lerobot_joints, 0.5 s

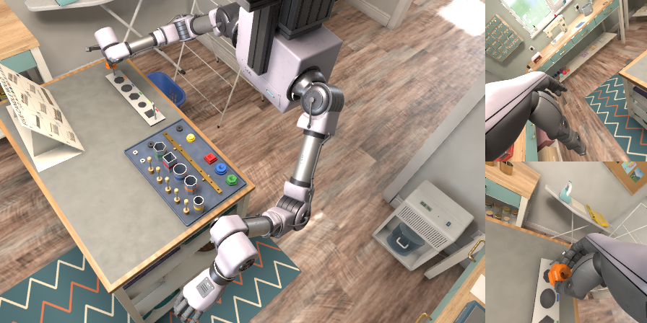R joints -1 55 89 19 -100 106, 356 -685 171, 0 0 -100, -32 -95 0, 35, tips 16 22 124, 23 72 125, 5 72 126, -12 43 56, -28 40 51. L joints 32 28 98 28 -92 4, 592 425 292, 0 0 -100, -100 0 0, 96, tips 15 12 123, 26 -105 124, 5 -106 125, -16 -106 122, -40 -102 103. Torso joints 784. Base. Camera 717 645 1292, -40 -42 -82, -80 59 9
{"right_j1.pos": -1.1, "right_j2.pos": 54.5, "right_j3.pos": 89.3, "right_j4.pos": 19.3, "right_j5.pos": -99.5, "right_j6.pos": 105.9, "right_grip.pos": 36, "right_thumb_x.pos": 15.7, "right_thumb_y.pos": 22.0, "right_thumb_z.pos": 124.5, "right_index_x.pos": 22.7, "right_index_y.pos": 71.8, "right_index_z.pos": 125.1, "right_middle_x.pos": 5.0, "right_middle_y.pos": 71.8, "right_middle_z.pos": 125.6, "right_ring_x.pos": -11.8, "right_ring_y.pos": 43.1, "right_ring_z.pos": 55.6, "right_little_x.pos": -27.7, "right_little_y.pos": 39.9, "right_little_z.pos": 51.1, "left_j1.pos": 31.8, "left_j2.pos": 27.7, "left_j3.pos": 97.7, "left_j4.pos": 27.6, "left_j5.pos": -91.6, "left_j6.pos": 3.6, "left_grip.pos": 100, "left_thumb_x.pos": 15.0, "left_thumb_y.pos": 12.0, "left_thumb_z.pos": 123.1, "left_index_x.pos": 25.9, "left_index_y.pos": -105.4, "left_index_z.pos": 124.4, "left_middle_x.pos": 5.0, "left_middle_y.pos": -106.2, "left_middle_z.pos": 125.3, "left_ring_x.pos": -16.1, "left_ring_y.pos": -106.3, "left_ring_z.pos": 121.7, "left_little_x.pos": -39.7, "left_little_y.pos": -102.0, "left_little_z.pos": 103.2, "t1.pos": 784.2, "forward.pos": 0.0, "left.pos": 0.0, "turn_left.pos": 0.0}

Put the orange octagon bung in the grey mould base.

{"right_j1.pos": 7.3, "right_j2.pos": 50.5, "right_j3.pos": 72.8, "right_j4.pos": 16.1, "right_j5.pos": -101.7, "right_j6.pos": 112.8, "right_grip.pos": 21, "right_thumb_x.pos": 18.2, "right_thumb_y.pos": 47.9, "right_thumb_z.pos": 117.3, "right_index_x.pos": 21.8, "right_index_y.pos": 60.9, "right_index_z.pos": 122.6, "right_middle_x.pos": 5.0, "right_middle_y.pos": 57.3, "right_middle_z.pos": 121.1, "right_ring_x.pos": -11.7, "right_ring_y.pos": 43.2, "right_ring_z.pos": 55.6, "right_little_x.pos": -27.5, "right_little_y.pos": 40.0, "right_little_z.pos": 51.1, "left_j1.pos": 31.8, "left_j2.pos": 27.7, "left_j3.pos": 97.7, "left_j4.pos": 27.6, "left_j5.pos": -91.6, "left_j6.pos": 3.6, "left_grip.pos": 100, "left_thumb_x.pos": 15.0, "left_thumb_y.pos": 12.0, "left_thumb_z.pos": 123.1, "left_index_x.pos": 25.9, "left_index_y.pos": -105.4, "left_index_z.pos": 124.4, "left_middle_x.pos": 5.0, "left_middle_y.pos": -106.2, "left_middle_z.pos": 125.3, "left_ring_x.pos": -16.1, "left_ring_y.pos": -106.3, "left_ring_z.pos": 121.7, "left_little_x.pos": -39.7, "left_little_y.pos": -102.0, "left_little_z.pos": 103.2, "t1.pos": 784.1, "forward.pos": -0.2, "left.pos": 0.0, "turn_left.pos": 0.0}
